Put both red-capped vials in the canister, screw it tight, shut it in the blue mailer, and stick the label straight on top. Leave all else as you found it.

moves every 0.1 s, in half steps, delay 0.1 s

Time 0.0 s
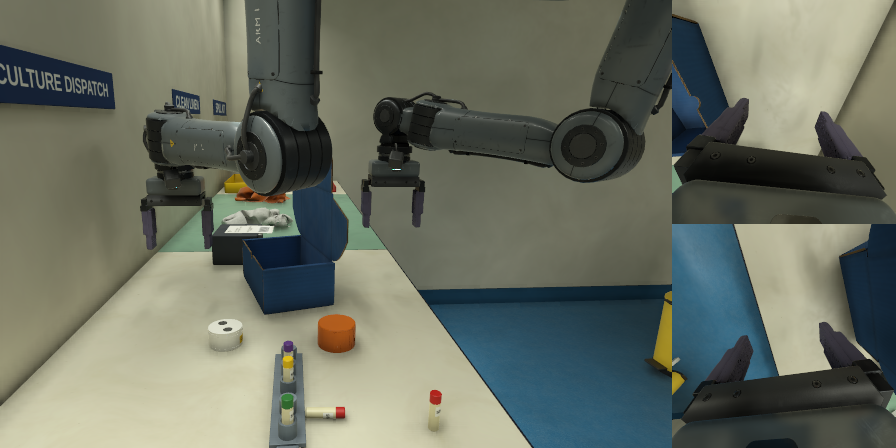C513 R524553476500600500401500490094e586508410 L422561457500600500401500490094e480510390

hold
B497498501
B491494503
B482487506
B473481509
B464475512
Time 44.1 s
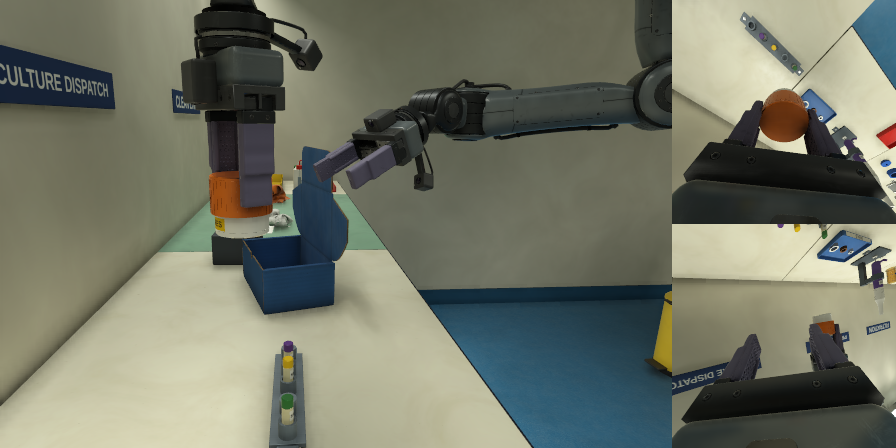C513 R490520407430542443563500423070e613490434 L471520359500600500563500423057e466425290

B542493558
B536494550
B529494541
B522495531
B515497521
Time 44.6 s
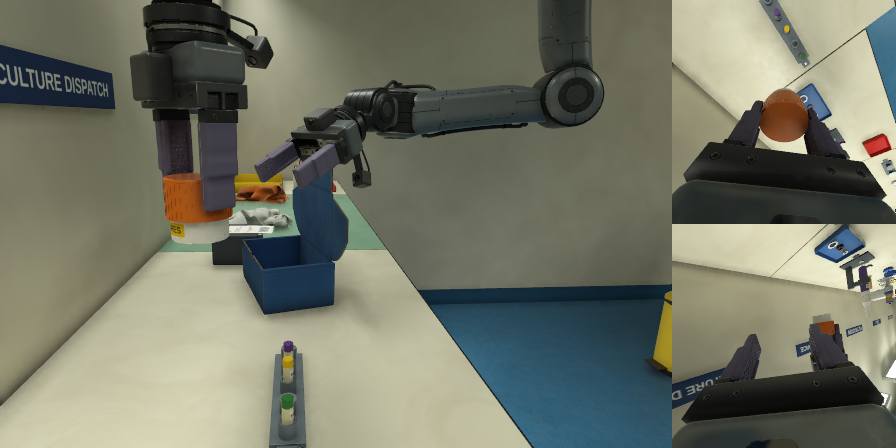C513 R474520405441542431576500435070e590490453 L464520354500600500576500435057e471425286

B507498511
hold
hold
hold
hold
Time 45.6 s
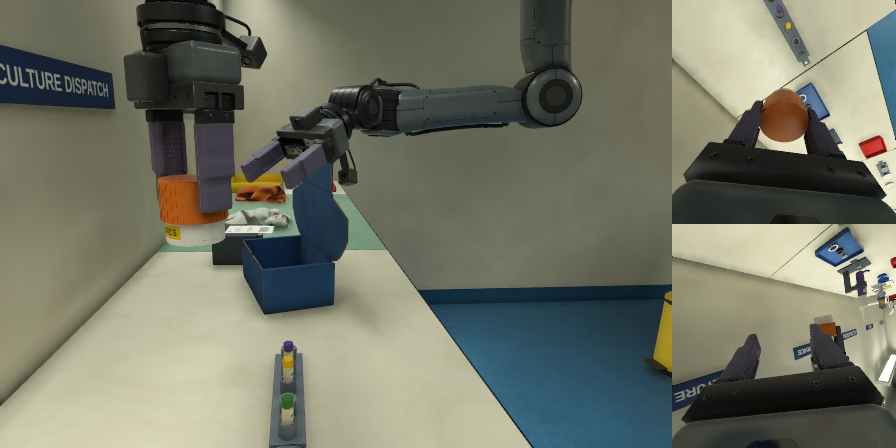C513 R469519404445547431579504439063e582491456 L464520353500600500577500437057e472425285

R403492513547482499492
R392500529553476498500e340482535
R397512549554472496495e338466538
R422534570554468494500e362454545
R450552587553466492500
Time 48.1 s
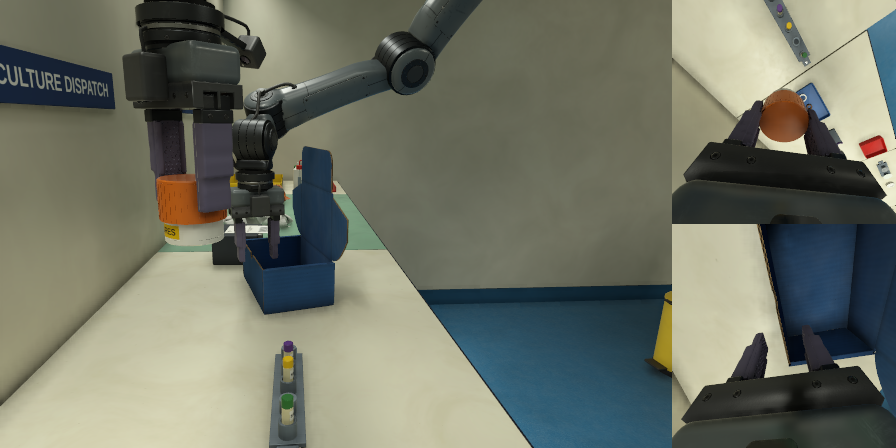C513 R460567453501600500593499537039e527473480 L464520353500600500577500437057e472425285

R500534502
R498520502500500502464
R498510500
hold
hold
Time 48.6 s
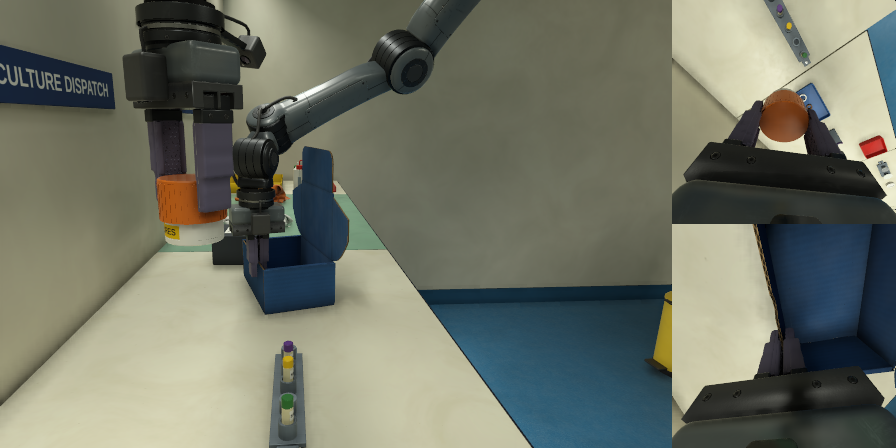C513 R459572453499600500593500537002e527473479 L464520353500600500577500437057e472425285

R506506499500498498500
R511504494500490498500
R520504486500478500500
R537504479500462500500
R548502474500446498500
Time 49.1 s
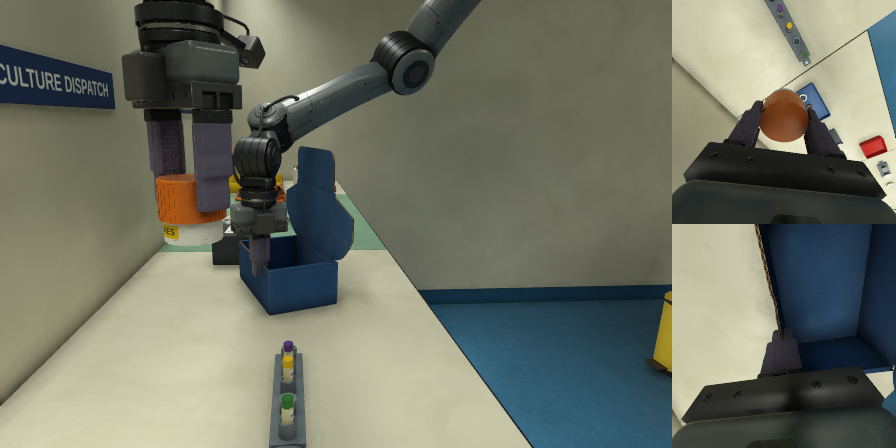C513 R463572450499600500586501551003e529474480 L464520353500600500577500437057e472425285

R557502477500436498500
R555502479500434498500
R556502485500434500500e524506528
R555502489500434500500e522504530
R555502498500434500500
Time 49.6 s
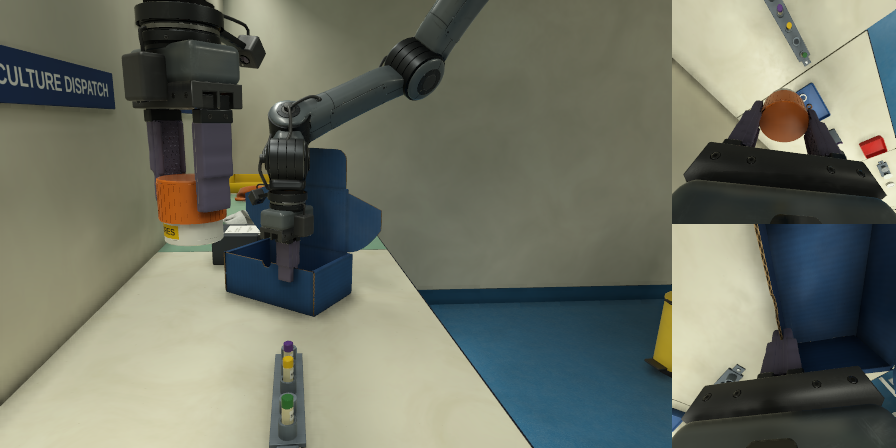C513 R478572445500600500541500591003e535475488 L464520353500600500577500437057e472425285

R552502504500432500500
R549502509502432500500
R545502514502434500500
R542502518500434500500
R539502523500434500500
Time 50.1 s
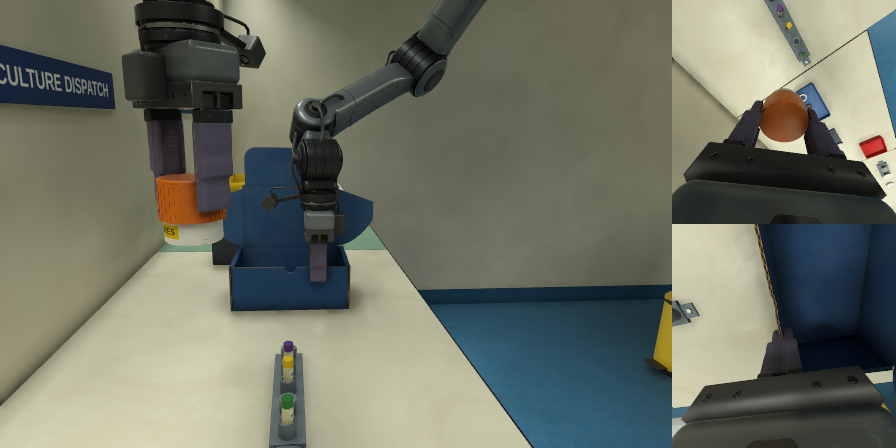C513 R491572447500600500478500598003e538472499 L464520353500600500577500437057e472425285

R533502524500436500500
R525502526500440500500
R516502521500454500500
R509502515500470500538
R505502507500484500500
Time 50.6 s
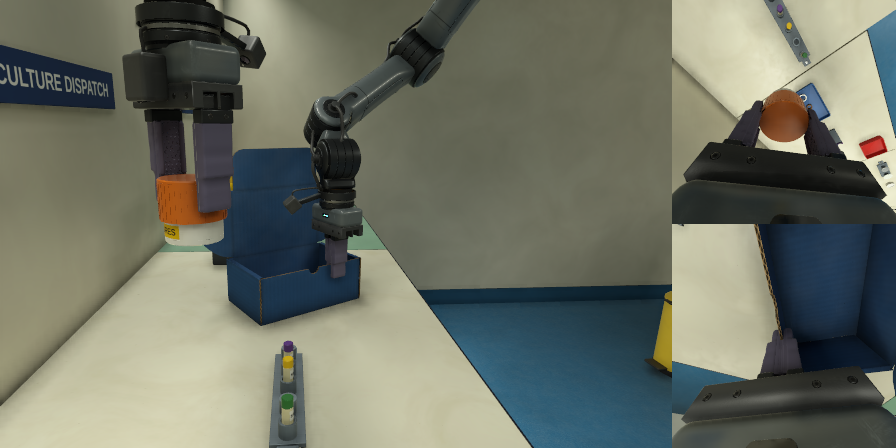C513 R497572453501600500436501577003e537467506 L464520353500600500577500437057e472425285

R501502504
hold
hold
hold
hold
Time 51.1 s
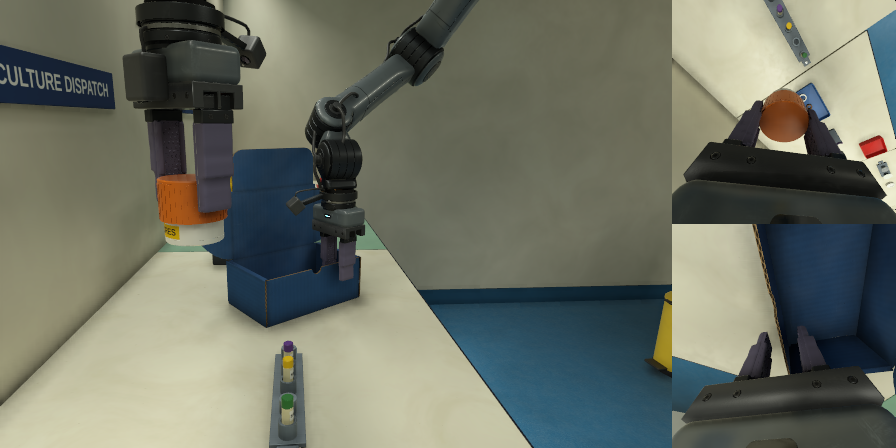C513 R497572453500600500434501575041e537467506 L464520353500600500577500437057e472426285

hold
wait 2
R500486500
R500468500500502502540
R501448504502510502540
R503434507502520502540
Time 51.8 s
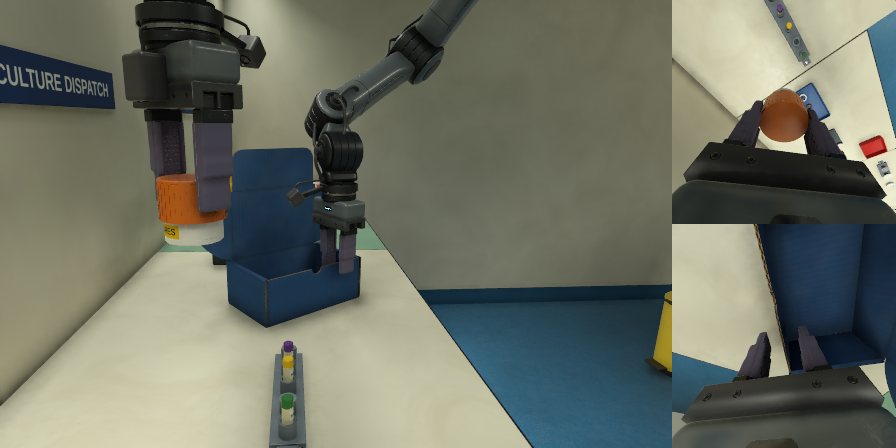C513 R497566453500600500437500578041e538465509 L464520353500600500577500437057e472425285

R509436517501544504540
R517446525501568506540
R523456532501586506540
R523462536502594508540
R524466540500596510540
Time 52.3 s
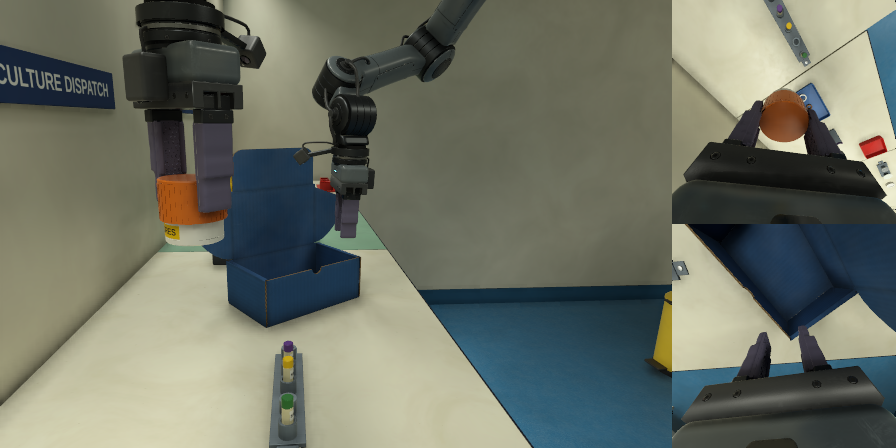C513 R502551460495600503497497600055e548464517 L464520353500600500577500437057e472425285

R527470544500596512535
R527474546498596513500e545484532
R527476544496594513500e545480532
R527476546494594513500
R531480545493594516500
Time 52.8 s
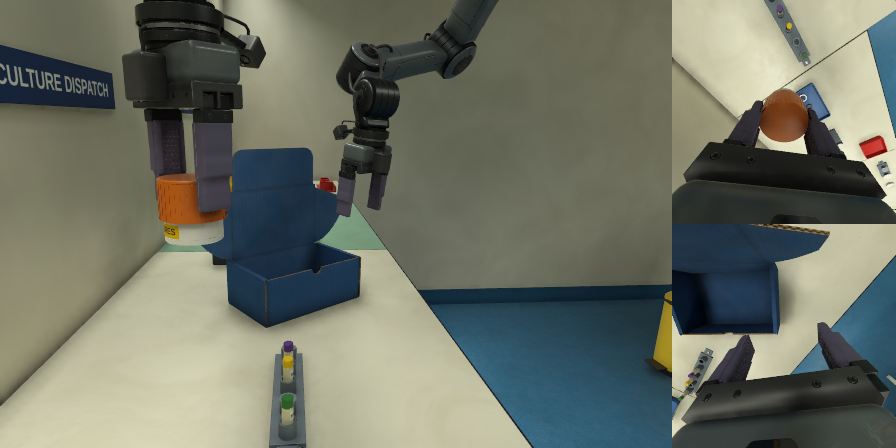C513 R509543473488599509576504564090e563460525 L464520353500600500577500437057e472425285

R532484547493594516500
R530484549491594516500
R530486547489594518500
R532490549490594520500 L500500502500498500500
R532494549488592521500 L501498514505486505500
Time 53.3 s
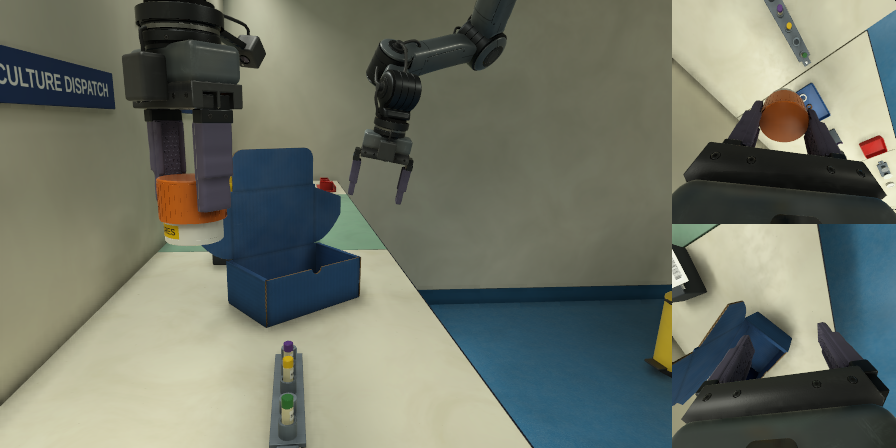C513 R518539486481597514596521480090e582454531 L464520353500600500578500437057e472425285

R530496549486590521500 L502496530512470510500
R530500547484588521500 L505496556521448514500
R527502544486582521500 L507498576530428517500
R521502535489562516500 L507498586538418515500
R512504522492538512500 L507498588541416512500
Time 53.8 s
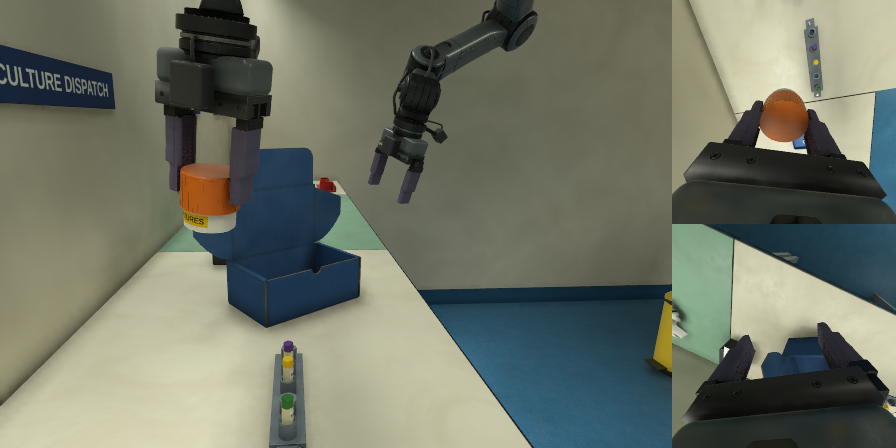C513 R525539498476595518549528417090e598442534 L465519370483597518597519488057e473429285

R506502509497518507500 L507500590544416506500
R503500504 L509504590547418499500
R500500500500500500500 L509508588546420493500
L511510588547420489500
L511512586546422483500
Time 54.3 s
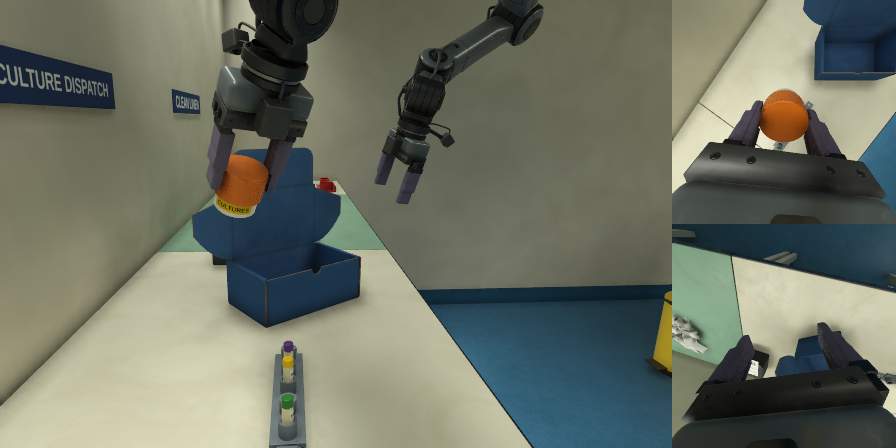C513 R526540499475595519541528413090e599441535 L468521394464586535575504566057e476444290

L512516581542424477500e513578548
L512518583539424472500e516582560
L514522583537426468500e531588565
L514524581532426465500e552592567
L515528577527426462500e575596573
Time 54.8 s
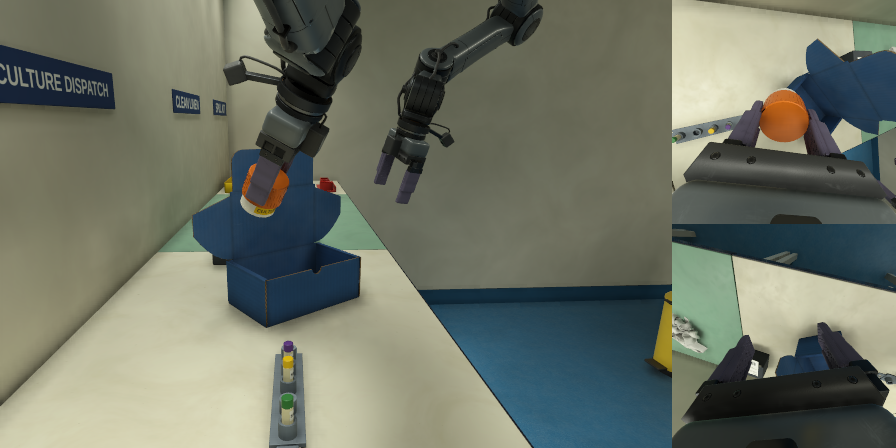C513 R526540499475595519541528413090e599441535 L471527416461584537509463593057e485468306

L515530577523424459500
L516534574518422458500
L516538572512420457500
L515540568506420456500
L519542566500418457500
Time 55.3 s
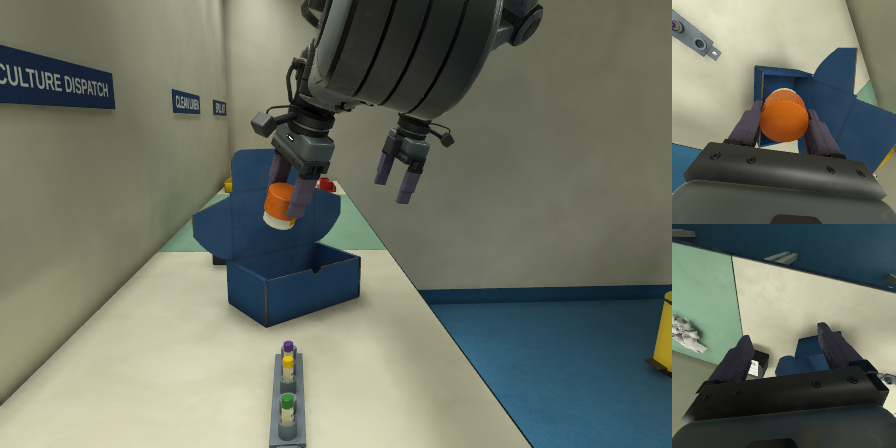C513 R526540499475595519541529413090e599441535 L476537436474594524430465562057e511489335

L521544565494416458500
L516546562488418462500
L517546556485422466500
L514534540487440476500
L509520523491462485500
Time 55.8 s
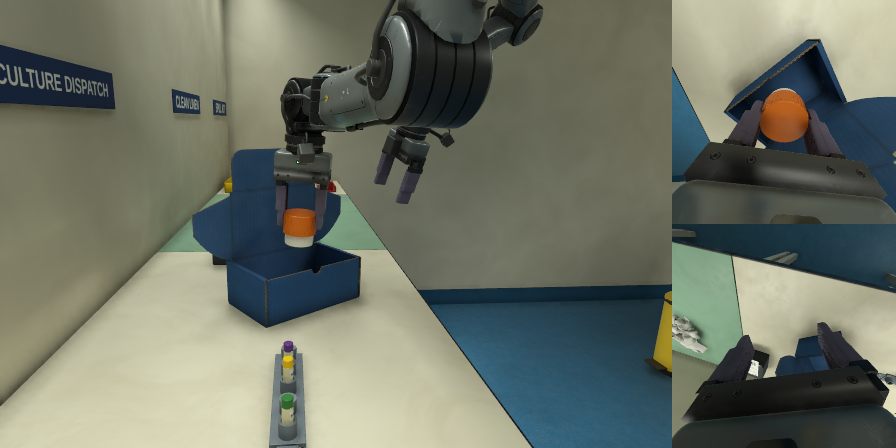C513 R526540499475595519541529413090e599441535 L481549451497600503400497498057e517489367

L503512507495482493500
L499504504498494498500
hold
L500500500
hold
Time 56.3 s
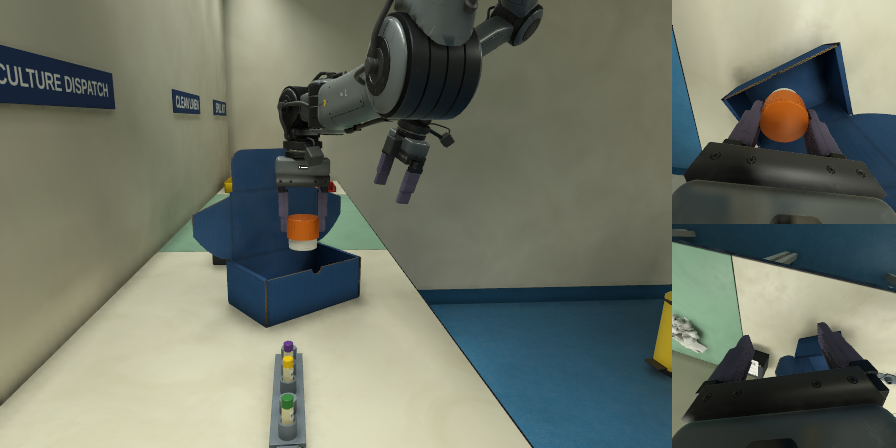C513 R526540499475595519541528413090e599441535 L481551453500600500401500490057e517488371

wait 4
L502500500
hold
hold
L500498500
hold
hold
hold
Le498500492
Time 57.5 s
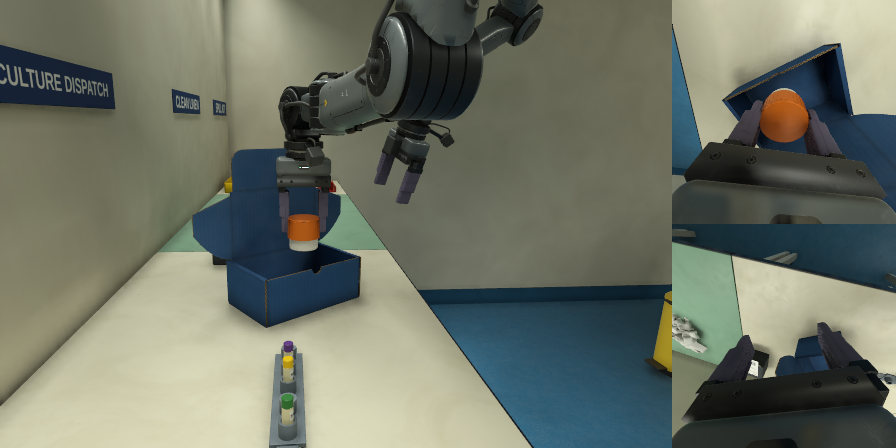C513 R526540499475595519541528413090e599441535 L481550452500600500401500490057e517488371

hold
hold
Le495502495
hold
hold
